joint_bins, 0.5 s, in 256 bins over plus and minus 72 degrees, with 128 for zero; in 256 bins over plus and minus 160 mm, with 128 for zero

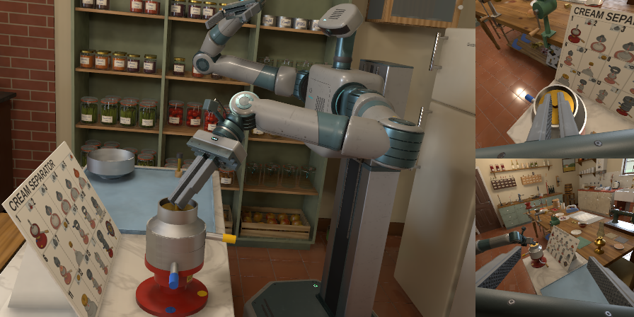R joints 94 30 -23 130 -94 91 61, 464 -52 598, 55 77 -33, 73 -63 -27, 128. L joints 88 75 -83 106 -133 75 69, 676 612 231, 61 42 -68, 57 -82 0, 11. Torso joints 645. Base. Camera 801 1526 601, -25 -93 -28, -97 23 9

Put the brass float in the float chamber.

128 128 128 128 128 128 128 255 127 128 128 128 127 127 129 1 128 128 128 128
